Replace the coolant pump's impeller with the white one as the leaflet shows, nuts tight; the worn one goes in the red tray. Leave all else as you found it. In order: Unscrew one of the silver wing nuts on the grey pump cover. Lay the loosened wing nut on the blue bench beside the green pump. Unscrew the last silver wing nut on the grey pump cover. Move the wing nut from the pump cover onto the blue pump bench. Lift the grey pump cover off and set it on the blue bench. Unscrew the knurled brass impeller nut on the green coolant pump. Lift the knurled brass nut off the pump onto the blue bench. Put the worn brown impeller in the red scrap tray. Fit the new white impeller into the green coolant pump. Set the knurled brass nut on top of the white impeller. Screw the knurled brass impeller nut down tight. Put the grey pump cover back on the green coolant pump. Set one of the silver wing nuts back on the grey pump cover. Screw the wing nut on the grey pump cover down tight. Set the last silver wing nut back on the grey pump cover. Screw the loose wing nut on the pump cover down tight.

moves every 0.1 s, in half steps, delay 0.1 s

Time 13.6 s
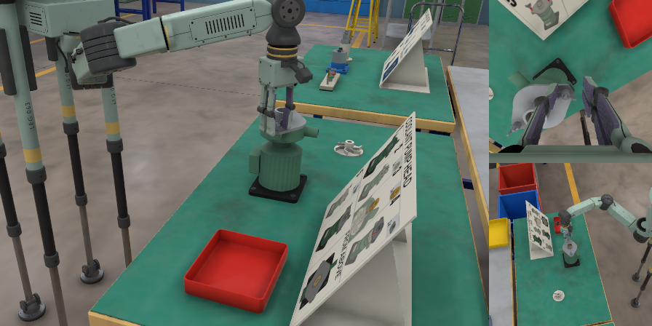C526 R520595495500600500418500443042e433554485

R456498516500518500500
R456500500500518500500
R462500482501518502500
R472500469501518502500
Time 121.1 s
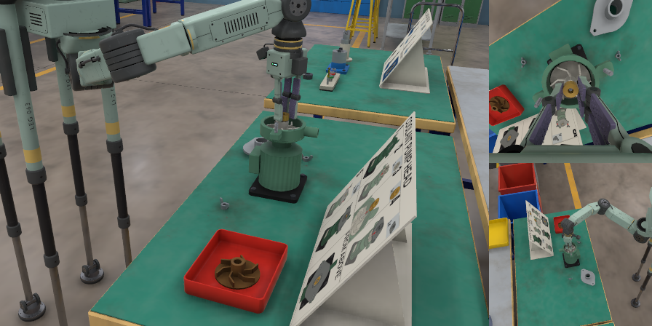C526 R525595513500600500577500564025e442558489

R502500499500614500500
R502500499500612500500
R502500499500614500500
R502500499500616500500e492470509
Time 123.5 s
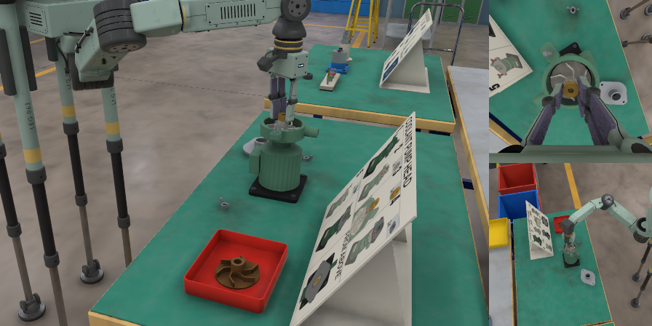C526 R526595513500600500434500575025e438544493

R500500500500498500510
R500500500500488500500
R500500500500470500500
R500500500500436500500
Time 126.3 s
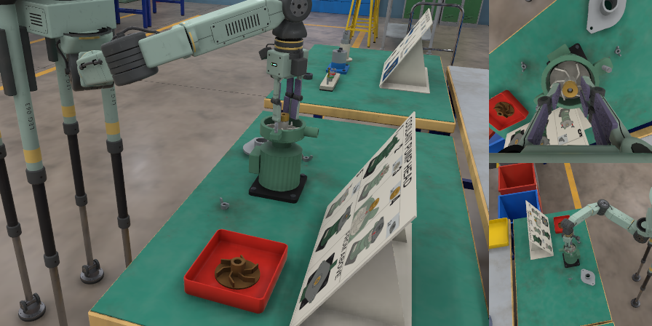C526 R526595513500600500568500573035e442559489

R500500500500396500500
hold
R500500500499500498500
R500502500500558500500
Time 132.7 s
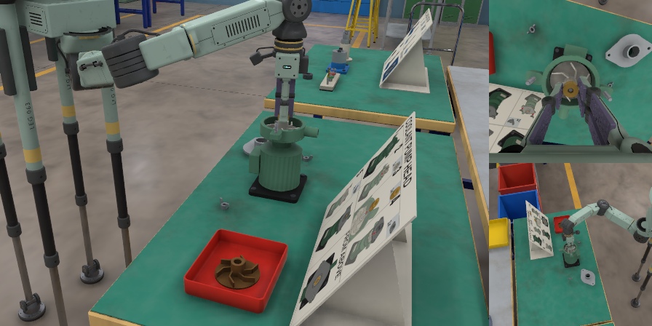C526 R526595513500600500509500600025e443561488

R500500500500594500500
R500500500500610500500
R500500500500612500500
R500500500500614500500
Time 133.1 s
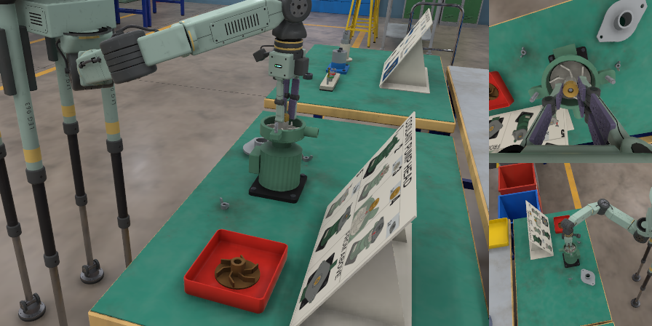C526 R526595513500600500562500578025e442558489

R500500500500614500500
R500500500500616500500
R500500500500614500500
R500500500500612500500
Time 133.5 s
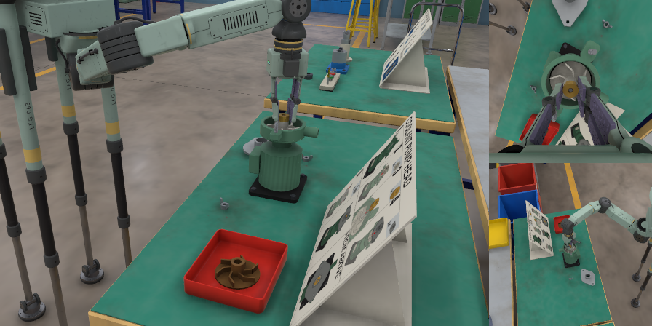C526 R526595513500600500600500506025e440554489

R500500500500612500500
R500500500500616500500
R500500500500614500500e498492504
R500500500500616500500
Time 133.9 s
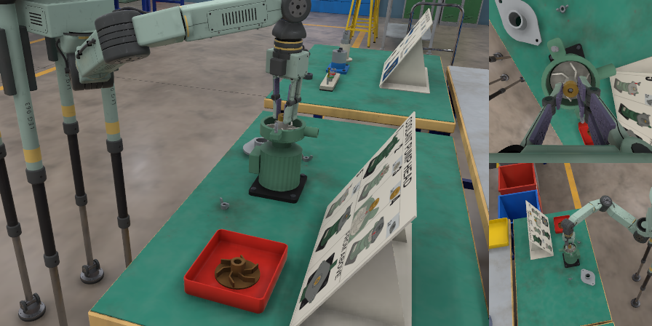C526 R526595513500600500573500431025e439549491

R500500500500614500500e500500500
R500500500500614500500e500504497
R500500500500614500500
R500500500500614500500e500502500
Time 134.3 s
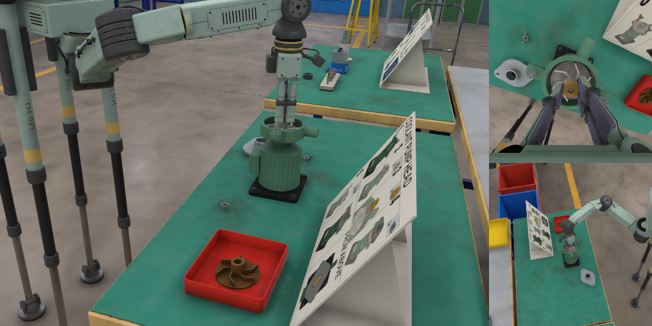C526 R526595513500600500496500400025e439549491

R500500500500614500500
R500500500500614500500e500506497
R500500500500614500500e503506497
R500500500500614500500
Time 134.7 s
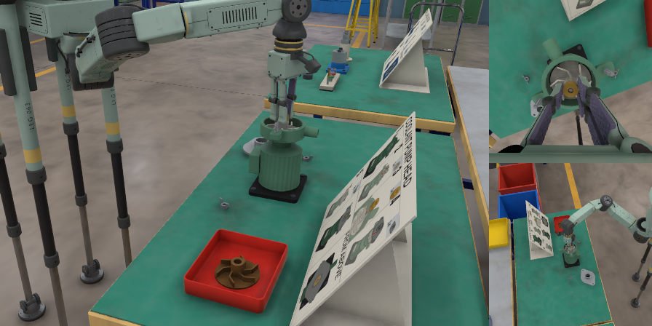C526 R526596513500600500423500436025e439549491

R500500500500618500500e499502498
R500500500500616500500
R500500500500616500500e498498501
R498500501500616500500e499504498
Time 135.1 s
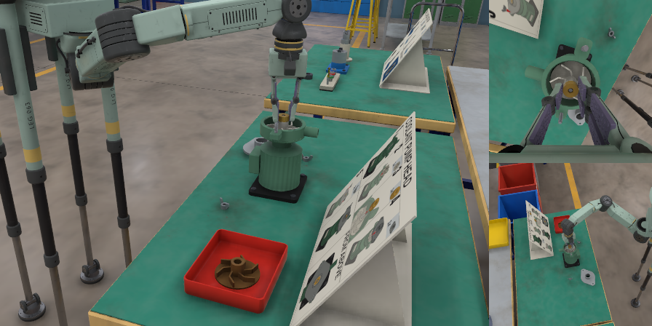C526 R526596513500600500401500512025e439549491

R501500504502612499500
R501500502502570499500
R500500500502528499500
R500500500500508500500
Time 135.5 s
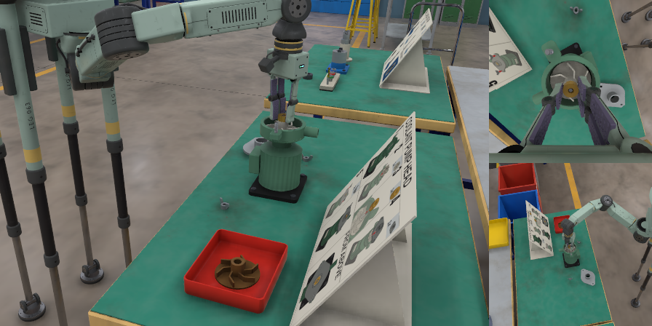C526 R526596513500600500432500573025e439548492

hold
hold
R500500500500502500510
hold
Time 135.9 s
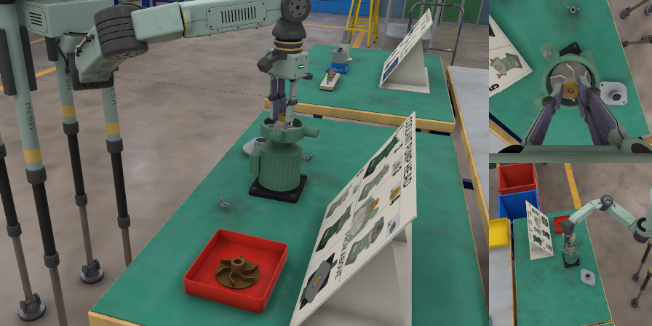C526 R526596513500600500434500575025e438548492

hold
hold
hold
hold
R500480500500500500529
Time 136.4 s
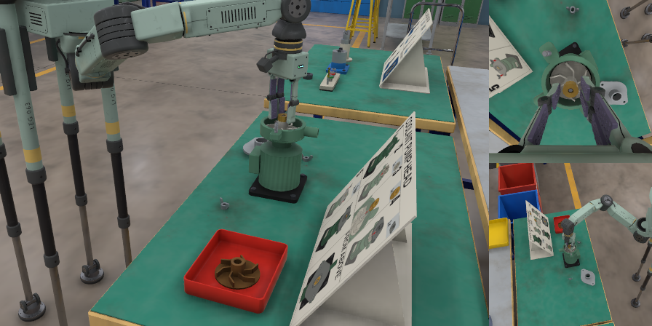C526 R526596513500600500434500575035e438547492

R499458506499496498500
R495442525496482485500e480484498
R490440547490466472500e469500482
R488456554485452463500e460514471
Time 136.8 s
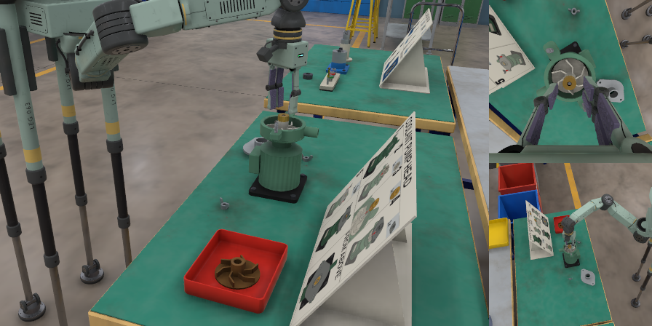C526 R525588515505600499431504572047e437545492

R491476555481446461500e466534466
R489490553475446461500e466534468
R491494555472448461500e464526473
R489500556467448463500
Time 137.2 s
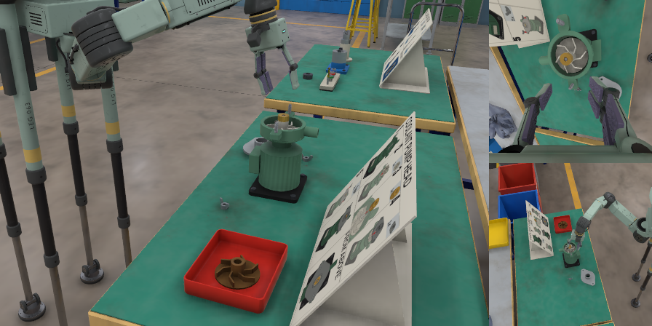C526 R523582527534594491415534540064e429550486

R487506560463446465500
R487516566458442475500
R483526574453434484500e511522494
R482538575452430496500e532536497
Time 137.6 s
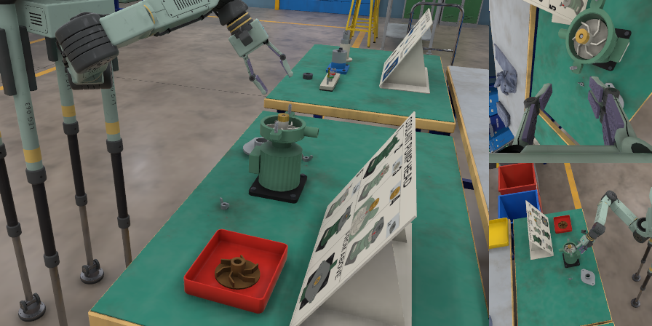C526 R521583540560579486420559492064e424551483

R482550575451428504500
R484564568451426507500
R485572560450426505500
R487578547450428505500
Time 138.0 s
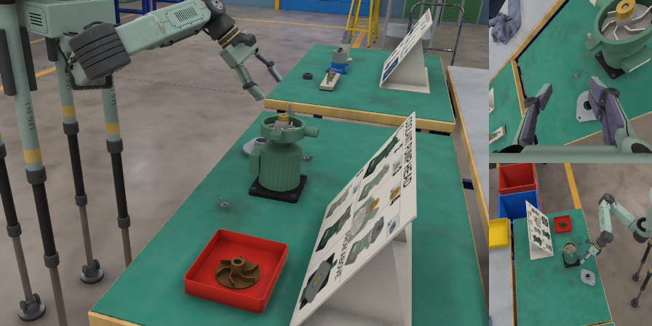C526 R517593555566575492440545434064e430556484

R491584539450428502500
R493590529454432501500
R494590518460442502500
R496578511473460502500
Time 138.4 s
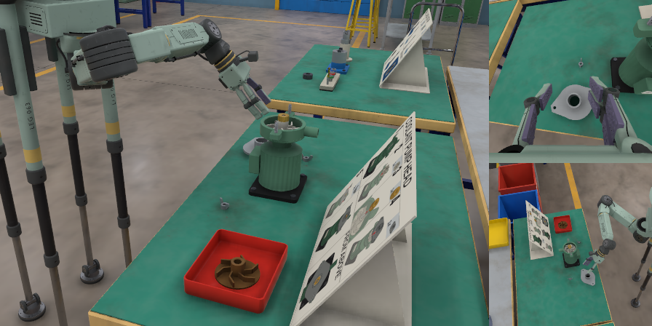C526 R515611564566575499483513402064e433558484

R497558505487480500500
R498534501
R499516498
R500508500
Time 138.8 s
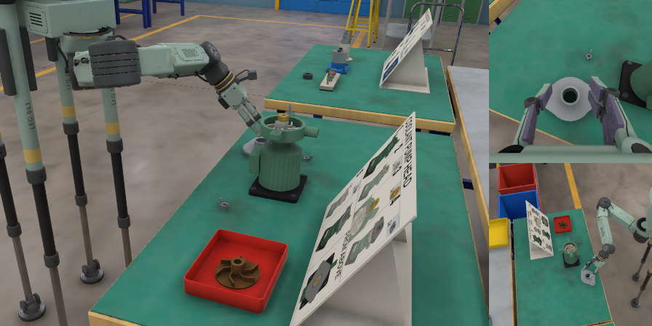C526 R515624565566575501503500400064e436562484

hold
hold
hold
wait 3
R499518498
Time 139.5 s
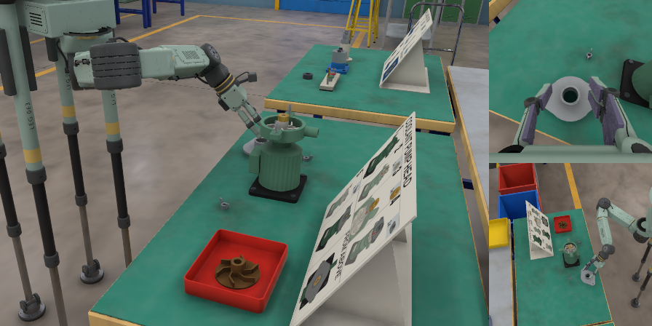C526 R515625565566575501502500400064e436563484

R499536498
R498546501e512524498
R498542501e511520501
R498530501
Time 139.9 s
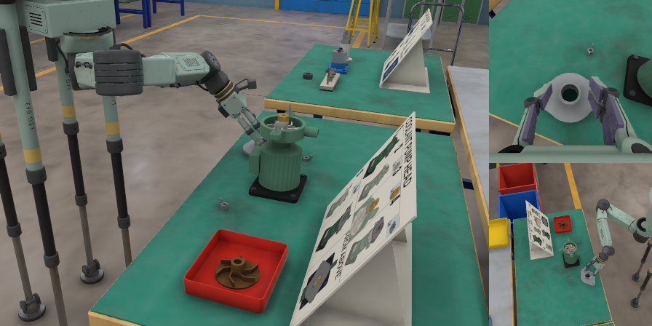C526 R515631565566575501502500400064e438566484

R498516501
R500506500
R500502500
hold
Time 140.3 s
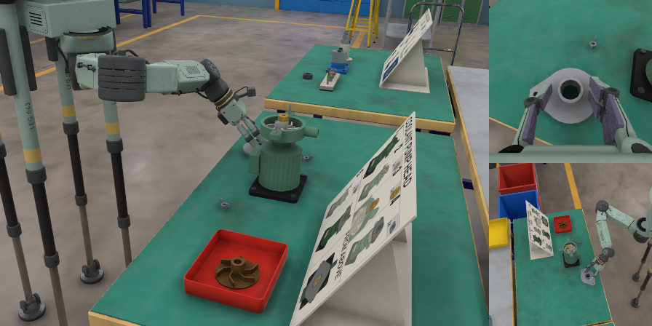C526 R514635565566575501502500400064e439569484

R500500500500500500466
hold
hold
hold
hold
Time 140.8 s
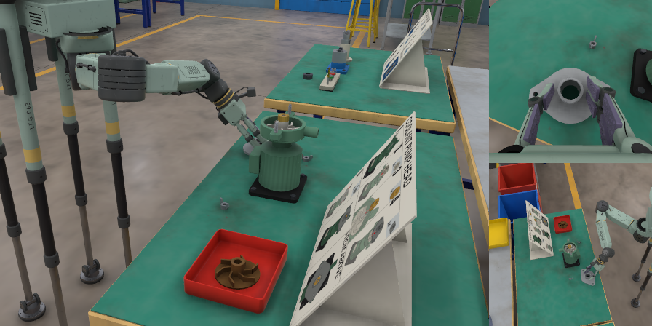C526 R515635565566575501502500400052e439569484

hold
hold
hold
hold
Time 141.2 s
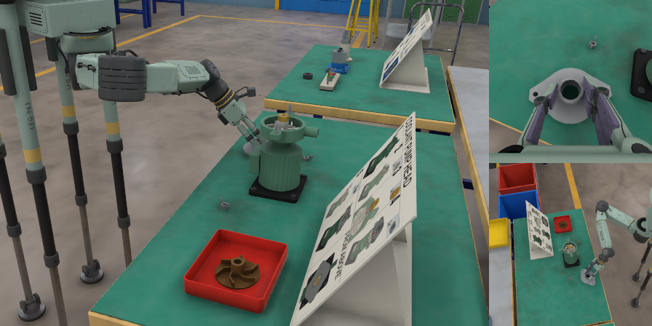C526 R515635565566575501502500400043e439569484

hold
R500476500
R500446500
R499408498500504500500
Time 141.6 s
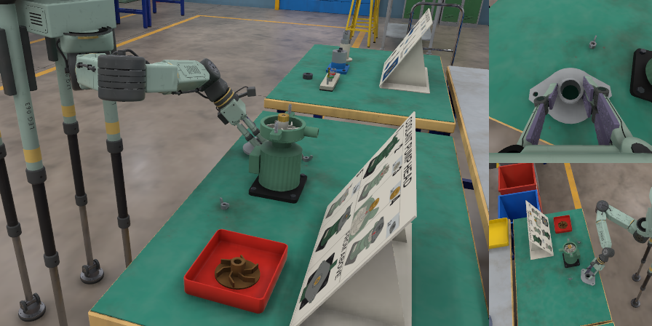C526 R515634565566575501502500400043e438568484

R499380498500508500500
R500368497499514498500e492460509
R503364495499516498500e496464511
R505370488500516500500e505482509
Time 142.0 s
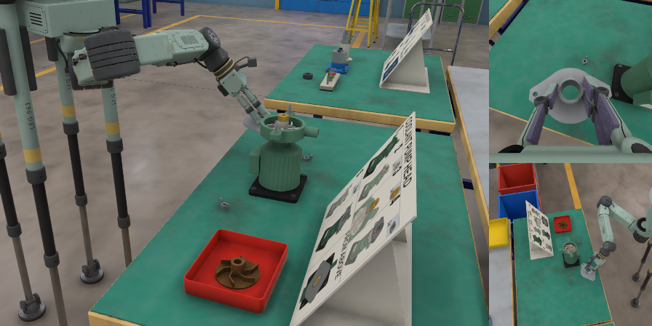C526 R514610565565576497496500400043e435557485

R506368476499516498500e502480509
R510378455500516497500e485476504
R515390433500518497500e469472497
R520420405500518500500e459490485
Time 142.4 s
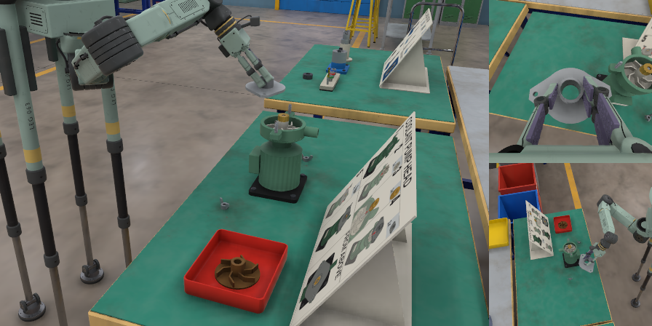C526 R515584560565576490485500401043e434552487

R523454384500516500500
R528484370499516498500
R528504368499518498500
R524524379499516498500
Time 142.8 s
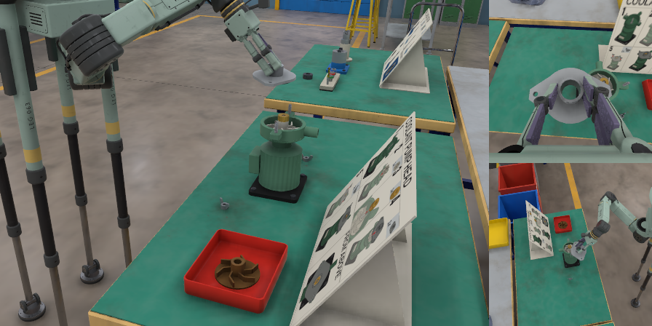C526 R520573537563576483473500404043e424553482

R521540391499512498500
R512548430499508498500
R506550466
R502536493
